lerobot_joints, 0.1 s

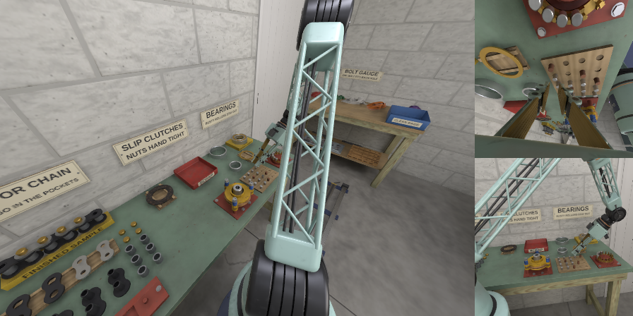R joints 66 44 103 31 66 26, 430 -505 66, 24 59 -77, -93 38 0, 25. Torso joints 27. Base. Camera 36 144 670, 51 -60 -61, -76 -65 0
{"j1.pos": 65.8, "j2.pos": 43.5, "j3.pos": 103.4, "j4.pos": 30.7, "j5.pos": 66.4, "j6.pos": 25.5, "grip.pos": 14, "t1.pos": 26.5, "forward.pos": 0.0, "left.pos": 0.0, "turn_left.pos": 0.0}

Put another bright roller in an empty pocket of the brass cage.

{"j1.pos": 65.8, "j2.pos": 43.9, "j3.pos": 103.4, "j4.pos": 30.7, "j5.pos": 66.0, "j6.pos": 25.3, "grip.pos": 14, "t1.pos": 26.5, "forward.pos": 0.0, "left.pos": -0.2, "turn_left.pos": 0.0}
